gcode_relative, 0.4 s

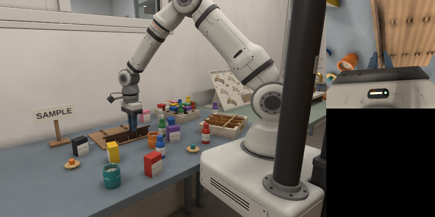R 523 265 57, 0 0 -100, 99 10 0, 18. Base. Camera -289 583 368, 83 -49 -25, -51 -86 -3

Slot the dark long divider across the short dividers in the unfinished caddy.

G91 G1 X0.2 Y0.1 Z-13.3 A0.0 B0.0 C0.0 S0.0
